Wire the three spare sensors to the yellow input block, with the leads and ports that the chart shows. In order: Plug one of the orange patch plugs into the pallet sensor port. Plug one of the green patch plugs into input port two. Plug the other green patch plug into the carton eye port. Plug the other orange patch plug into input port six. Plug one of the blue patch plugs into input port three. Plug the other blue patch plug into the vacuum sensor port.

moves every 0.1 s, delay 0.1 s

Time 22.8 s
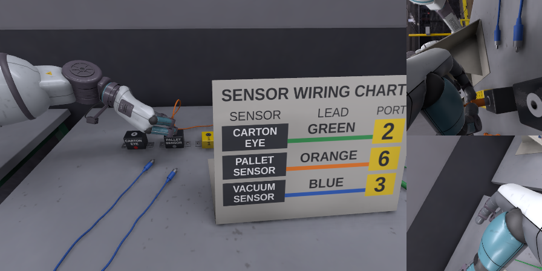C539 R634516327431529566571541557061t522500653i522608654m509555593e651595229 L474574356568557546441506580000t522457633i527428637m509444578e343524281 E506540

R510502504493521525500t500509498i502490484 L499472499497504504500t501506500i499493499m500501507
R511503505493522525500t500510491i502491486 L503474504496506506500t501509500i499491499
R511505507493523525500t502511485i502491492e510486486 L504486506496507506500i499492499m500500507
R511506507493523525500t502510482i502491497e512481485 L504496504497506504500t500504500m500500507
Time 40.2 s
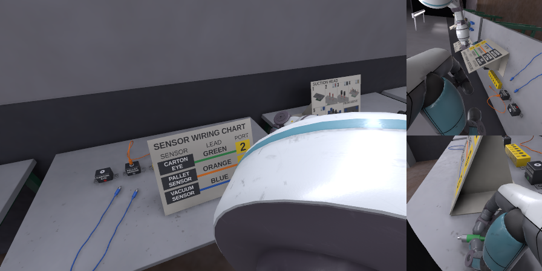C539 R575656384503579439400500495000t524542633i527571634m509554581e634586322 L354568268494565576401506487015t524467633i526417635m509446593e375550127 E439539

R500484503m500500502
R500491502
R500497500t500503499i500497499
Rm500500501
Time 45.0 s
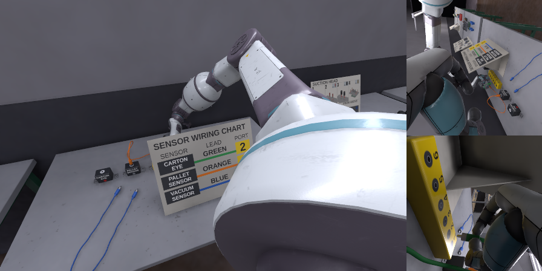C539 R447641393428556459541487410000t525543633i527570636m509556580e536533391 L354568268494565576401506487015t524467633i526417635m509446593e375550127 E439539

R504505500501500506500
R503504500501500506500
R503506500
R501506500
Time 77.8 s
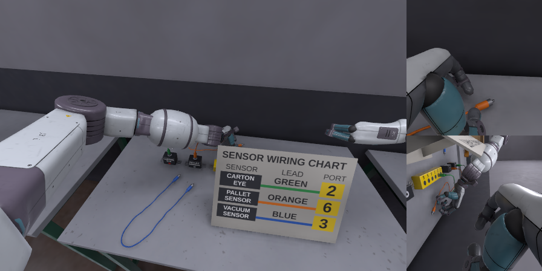C541 R619598368484555582402483492015t524534633i526583636m508554593e656507235 L544655414560580503505500400015t524467633i526417635m509446593e414569348 E516541

L503516500e507512498
L501510500e504508498
L500507500
L500507500
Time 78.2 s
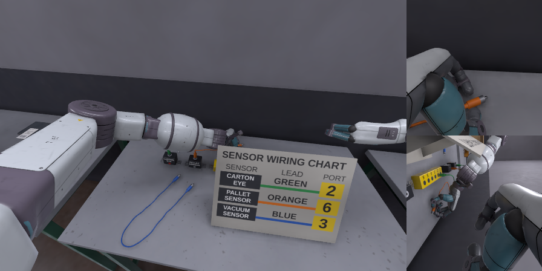C541 R619598368484555582402483492015t524534633i526583636m508554593e656507235 L548660415560580503505500400015t525467633i526417635m509446593e419572348 E516541

Lt499497501i500503501
Lt499496501i500504501
hold
Li500504500
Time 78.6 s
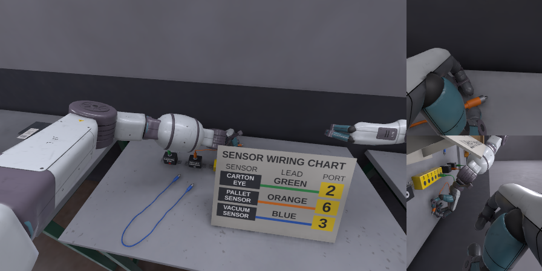C541 R619599368484555582402483492015t524534633i526583636m508554593e656507236 L548660415559580503505500400011t525464633i526420635m509446593e419573348 E516541

Lt498498500i500504500
Li500504500
Lt498498501i500504501
Lt498497501i500504501
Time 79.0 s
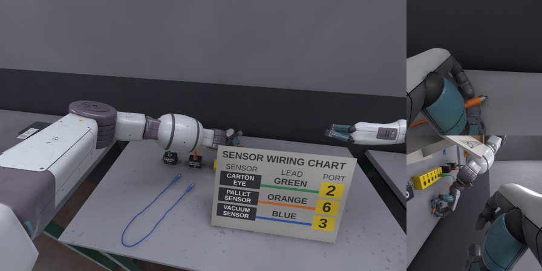C541 R619598368484555582402483492015t524534633i526583636m508554593e656507236 L548660415560580503505500400008t526463633i526423634m509446593e419573348 E516541

Li500504501
Lt498496500i500504500
Lt498496500i500504500
Lt498501500i500500501
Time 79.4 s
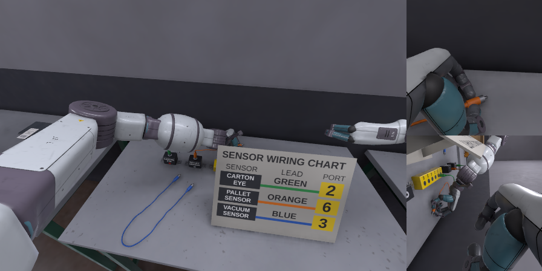C541 R619598368484555582402483492015t524534633i526583636m508554593e656507236 L548660415560580503505500400003t526461633i527428635m509446593e419573348 E516541

Lt498499499i500501499m500500499
Lt499497499i501503499m500500496
Lt499495498i501504498
Lt499496499m500500496
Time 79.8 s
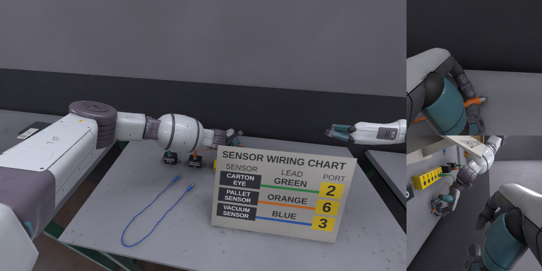C541 R619598368484555582402483492015t524534633i526583636m508554593e656507236 L548661415560580503505500400002t526460632i527429634m509446591e419573348 E516541

Lt499495499i500504499m500500496
Lm500500496
L499503500
L499499500t499495499m500500496
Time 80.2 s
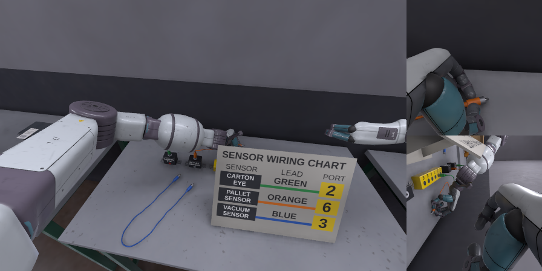C541 R619598368484555582402483492015t524534633i526583636m508554593e656507236 L548661415559580503505500400001t526459632i527430634m509445585e419573348 E516541

L498495500
L498490500t500495499i501505498m500500496
L497485499t501497499i501504498m500500497
L497483499t501498500i501503499m500499498e494487502
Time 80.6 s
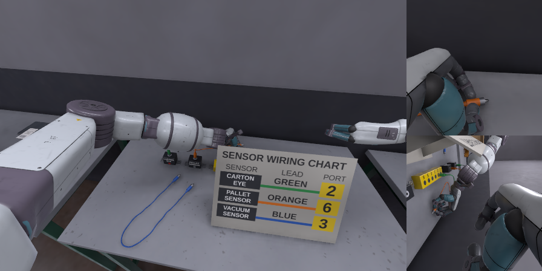C541 R619598368484555582402483492015t524534633i526583636m508554593e656507235 L547658414559580503506500400000t524458632i527430635m509445582e417571348 E516541

L496482500m500500501e494485502
L497482500m500500502e494486502
L498486500m500500503e495490501
L499494500e498495501
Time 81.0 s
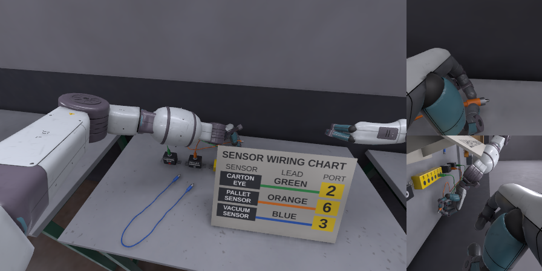C541 R619598368484555582402483492015t524534633i526583636m508554593e656507235 L546651414560580504506500400001t524459633i528430636m509445581e415566349 E516541

hold
hold
hold
L500489499504505501500t501496499
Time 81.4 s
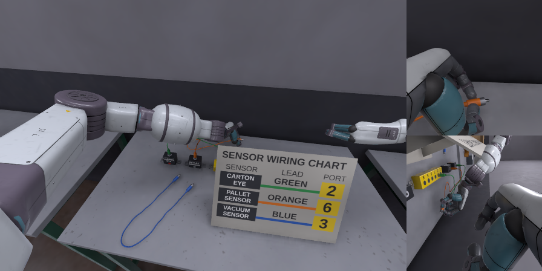C541 R619598368484555582402483492015t524534633i526583636m508554593e656507235 L546649414559580503506500400001t524459633i528430636m509445583e414565349 E516541

L500477497509511501500i500504498m500500499
L501469495514518501500m500500498e484483498
L501471491517523502500t501495499i500505498m500500497
L503474488519526502500t502494498i501506497
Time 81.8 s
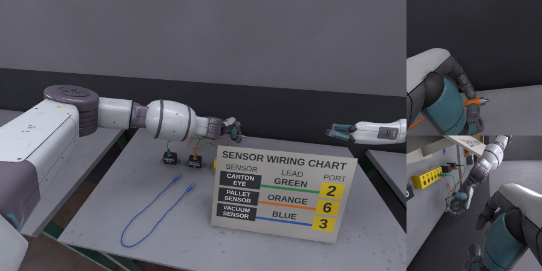C541 R619598368484555582402483492015t524534633i526583636m508554593e656507235 L546640413558581504487514402001t525458633i527430636m509445582e410561348 E516541

L503480486519527501500m500500498
L505485484519529499500t502493497i502507496
L505487485519529498500t502492497i502508496m500499499
L505491484519529498500t502491496
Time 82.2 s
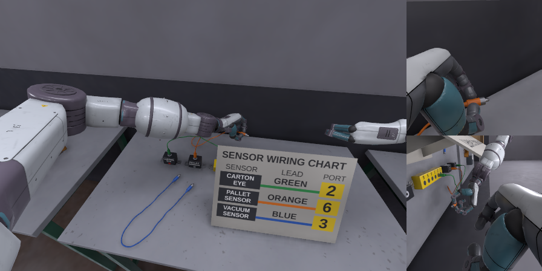C541 R619598368484555582402483492015t524534633i526583636m508554593e656507235 L548632407558581504452539421000t525458633i528430636m509445579e403559346 E516541

L505492484519529497500
L506495484519529496500
L506496484519529495500i501509495
L506498484519529495500
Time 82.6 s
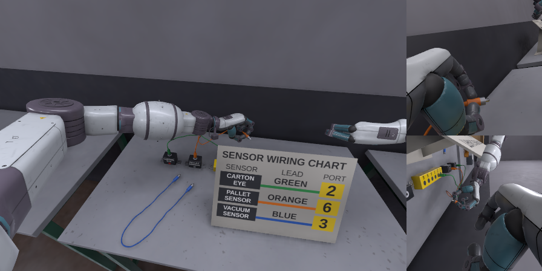C541 R619598368484555582402483492015t524534633i526583636m508554593e656507235 L550628399562578502427559465000t525457633i528430636m509444579e400570343 E516541

L506498484519528494500
L507499484520528494500
L507500484520528493500
L507500484520528493500
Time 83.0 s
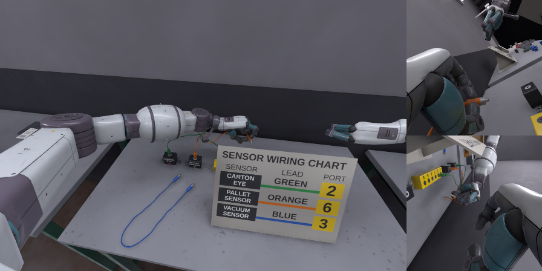C541 R619598368484555582402483492015t524534633i526583636m508554593e656507235 L553627393567574499426567507000t525457633i528430636m509444579e404578342 E516541

L506501483520527493500
L506500483521526493500
L507500483521526493500
L506501482522526493500
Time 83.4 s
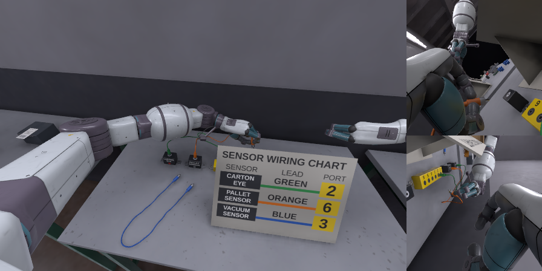C541 R619598368484555582402483492015t524534633i526583636m508554593e656507235 L555627386573568494444565552000t525457633i528430636m509444579e413583343 E516541

L506501482523526493500
L505502482523525493500
L505504482523525493500
L505510482524524493500
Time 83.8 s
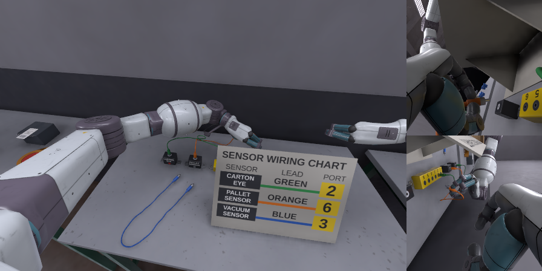C541 R619598368484555582402483492015t524534633i526583636m508554593e656507235 L557627378577563489475546585000t525457633i528430636m509444579e423582346 E516541

L504514483524523493500
L503520486523521494500t500492497
L502525489521519495500
L502527493516514497500
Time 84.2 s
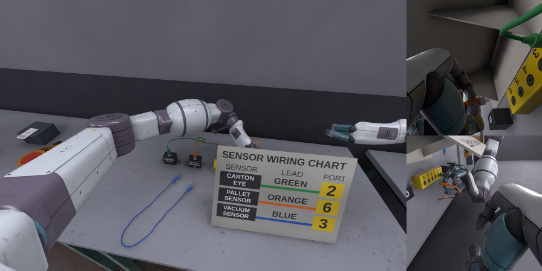C541 R619598368484555582402483492015t524534633i526583636m508554593e656507235 L558634372579559484508516598000t525457633i528430636m509444579e430582347 E516541

L501524497511510498500
L500514499506505500500
L500505500
Lt501493497i501508496
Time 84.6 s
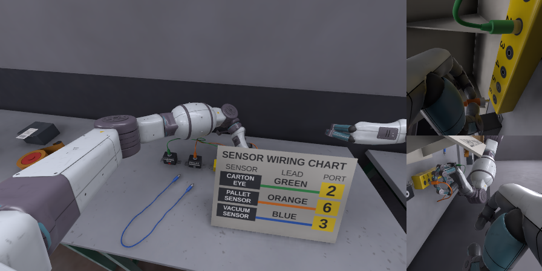C541 R619598368484555582402483492015t524534633i526583636m508554593e656507235 L558642370579559483520502598000t524457633i528430636m509444579e434583347 E516541

L500500499t501495498i501505497m500500499
Lt500496499i500505498
L500501500t500495498i501505498m500501500
L500502501499500500500i501506497
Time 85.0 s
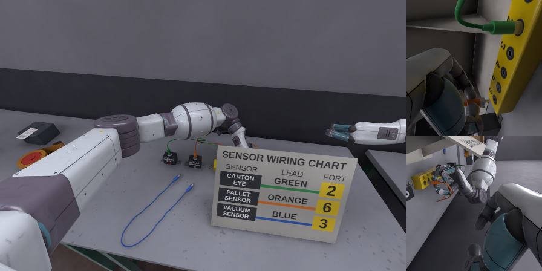C541 R619598368484555582402483492015t524534633i526583636m508554593e656507235 L559642370578560483520502598000t524458633i527430636m509444578e434583347 E516541

L500504501498500500500
L500505501m500499500
L500505500
L500504499
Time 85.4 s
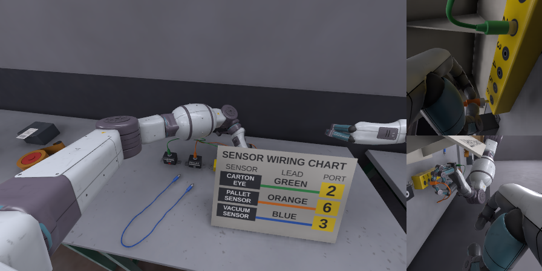C541 R619598368484555582402483492015t524534633i526583636m508554593e656507235 L558644371578559482520504598000t524458633i527430636m509444579e435584347 E516541

L500504499
L500504500
L500504500
L500503500
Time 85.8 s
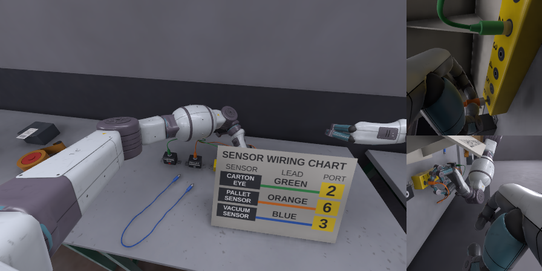C541 R619598368484555582402483492015t524534633i526583636m508554593e656507235 L559645371578559482520504598000t523458633i527430636m509444579e435585347 E516541

Lt501493498i501507497
Lt502492497i502508496
Lt502491496i502509495
Lt502488495i502512494
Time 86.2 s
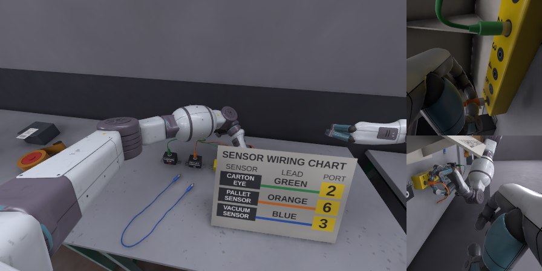C541 R619598368484555582402483492015t524534633i526583636m508554593e656507235 L558645371578559482520504598000t523457633i527430636m509444579e435585347 E516541

Lt503482491i503518489m500501501
L500502501t503480490i504520488
L500503501t504480489
L500505501m500500499
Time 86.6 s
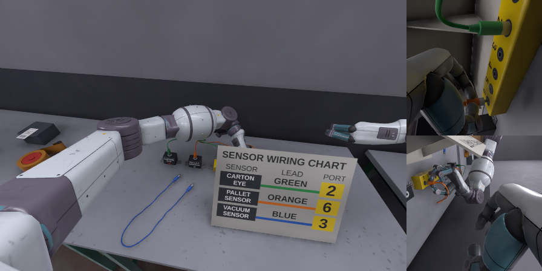C541 R619598368484555582402483492015t524534633i526583636m508554593e656507235 L558645371578559482520504598000t523457633i528430636m509445579e435585347 E516541

L500507501t504480489i504521487
L500509501
L500511500
L500512500
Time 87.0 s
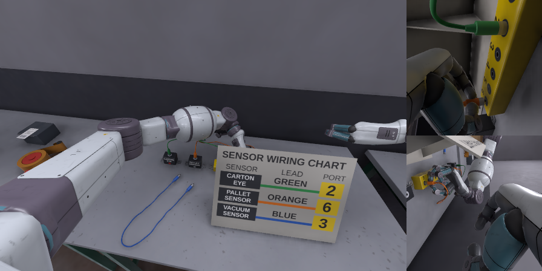C541 R619598368484555582402483492015t524534633i526583636m508554593e656507236 L559646371578559482520503598000t523456633i527430636m509445578e436585347 E516541

L500513501
L500511501
hold
L501511500
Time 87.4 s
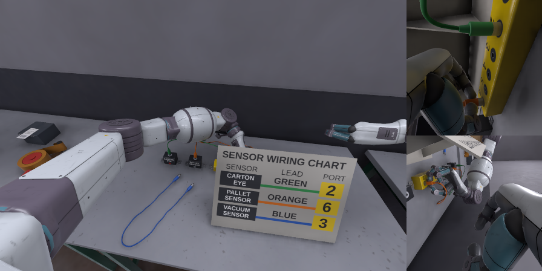C541 R619598368484555582402483492015t524534633i526583636m508554593e657507236 L558648371579559482520503598000t521456632i527430636m509445578e437586347 E516541

hold
L501510500
L501509500
L501506500
L500502500
L500500500
L501499500
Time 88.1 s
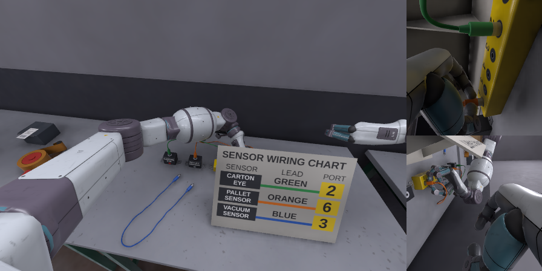C541 R619598368484555582402483492015t524534633i526583636m508554593e656507235 L558648371578560482520504598000t521456632i527430636m509445578e436586346 E516541

L501499500500500500500
hold
Lt504483492i503518489
Lt503487494i502514492m500499499
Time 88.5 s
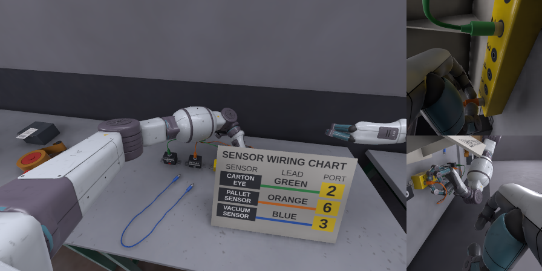C541 R619598368484555582402483492015t524534633i526583636m508554593e656507235 L558647371578560482520504598000t522456633i527430636m509445578e436586346 E516541

L500500500t504484493i503517490
Lt504482491i504519489
L500501500i504519488m500500501
Lt503487493i503513491m500501504
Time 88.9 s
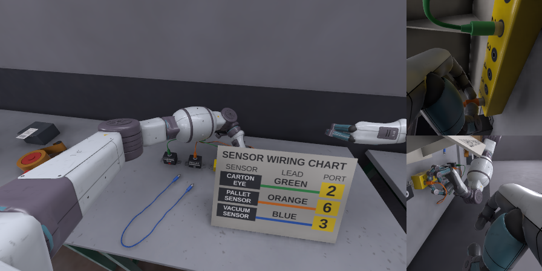C541 R619598368484555582402483492015t524534633i526583636m508554593e656507235 L558647371578560482520504598000t523457633i527430637m509444578e436586346 E516541

Lt502498498i500500496m500503509
Lt502506501i499491499m500502513
Lt501507501i498490499
Lt501507501i498490501m500499507
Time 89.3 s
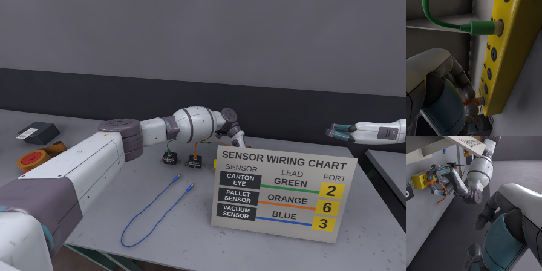C541 R619598368484555582402483492015t524534633i526583636m508554593e656507235 L558647371578560482520504598002t524459633i527426635m509447589e436586346 E516541

Lt500503500i499496500
Li500500501
L499500500t500501500i500499500
L495494501t500503500i500498500
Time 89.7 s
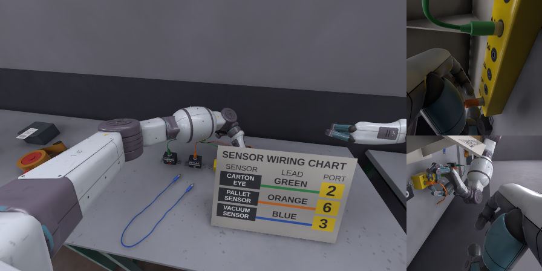C541 R619598368484555582402483492015t524534633i526583636m508554593e656507235 L558647371578560482520504598011t524464633i526420636m509446593e436586346 E516541

L489487503
L481478504503501502500
L474473505507502504500
L466465506513503507500e465460507
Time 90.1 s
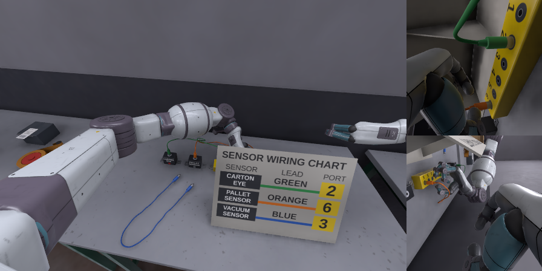C541 R619598368484555582402483492015t524534633i526583636m508554593e656507235 L553641372577562483520501598014t524466633i526417635m509446593e431583347 E516541

L458462505518504511500
L454463505522506515500
L453469503523509518500
L451474501523511520500
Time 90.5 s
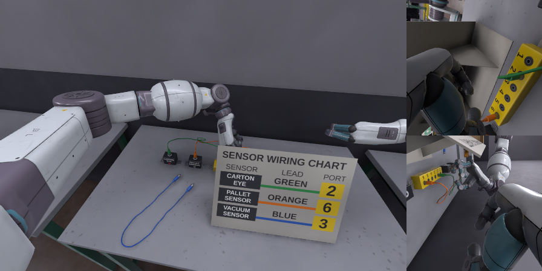C541 R619598368484555582402483492015t524534633i526583636m508554593e656507235 L535627375565576498528479594014t524466633i526417635m509446593e416565349 E516541

L450477500522513521500
L448481498521515522500
L448485496519517521500e487462497
L450490491518518521500
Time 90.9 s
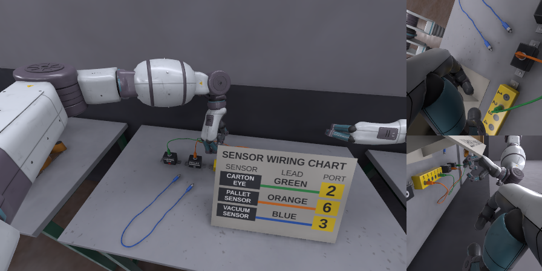C541 R619598368484555582402483492015t524534633i526583636m508554593e656507235 L513619375544589514552463577014t524466633i526417635m509446593e406546349 E516541

L453494486517520520500
L456500481517522519500
L460506476516523518500
L464514468516524517500e493490496
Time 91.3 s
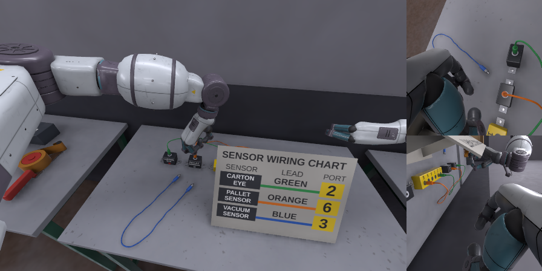C541 R619598368484555582402483492015t524534633i526583636m508554593e656507235 L494617370526593526580464548014t524466633i526417635m509446593e399536346 E516541

L469520462515525516500
L474528456515525515500
L479534453515525514500
L483540452515525513500e522520510
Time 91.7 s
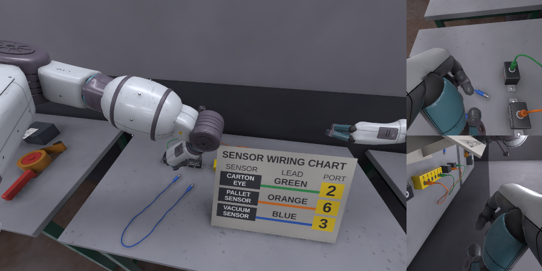C541 R619598368484555582402483492015t524534633i526583636m508554593e656507235 L481626355518590539597476510014t524466633i526417635m509446593e396534345 E516541

L487544454514524511500e532527512
L492547461513523509500e538533513
L496547470512521508500e540537512
L499540483510516506500e534532508
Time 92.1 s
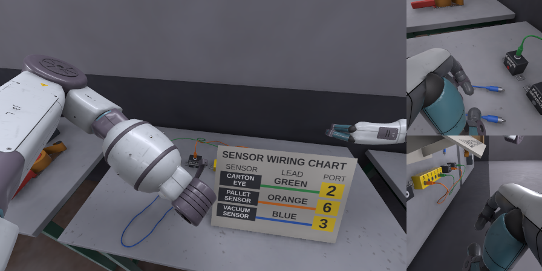C541 R619598368484555582402483492015t524534633i526583636m508554593e656507235 L477643338521584550596492473014t524466633i526417635m509446593e406544349 E516541

L500531493507511504500e525522504
L500517499503506502500e513511501
L500507499
L500501500500500500500
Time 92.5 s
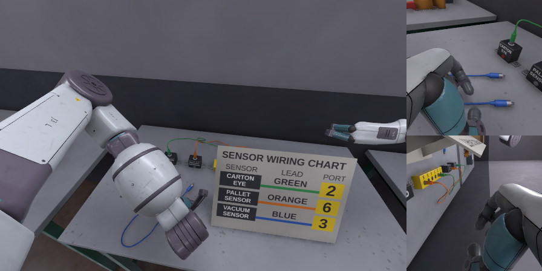C541 R619598368484555582402483492015t524534633i526583636m508554593e656507235 L477654336524581554591500459014t524466633i526417635m509446593e417554351 E516541

hold
L501500502
L504500510
L507501520
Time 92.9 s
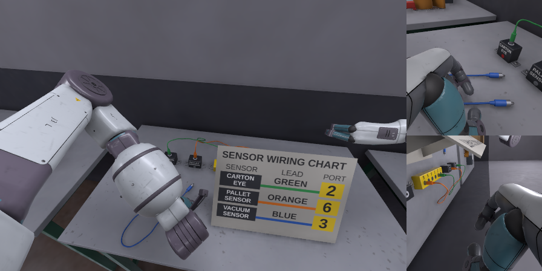C541 R619598368484555582402483492015t524534633i526583636m508554593e656507235 L477654336524581554591500459014t524466633i526417635m509446593e417554351 E516541

L511503529
L512506532
L510511525
L505515514
